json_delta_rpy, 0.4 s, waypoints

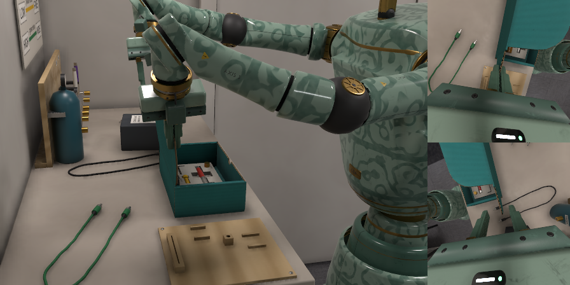R 661 -134 210, -5 36 -93, 100 -4 -7, 44. L 663 183 181, -7 -37 -92, -100 0 8, 2. Base. Camera 786 1007 483, -22 -91 -34, -97 23 2

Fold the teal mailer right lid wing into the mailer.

{"right": {"position": {"x": 3.0, "y": 10.5, "z": -29.9}, "rotation": {"roll": 1.0, "pitch": -0.2, "yaw": 2.3}, "grip": 0.00}, "left": {"position": {"x": 0.1, "y": 0.3, "z": 0.2}, "rotation": {"roll": -0.1, "pitch": -0.1, "yaw": 0.0}, "grip": 0.00}, "base": {"forward": 0.0, "left": -0.1, "turn_left": 0.0}}
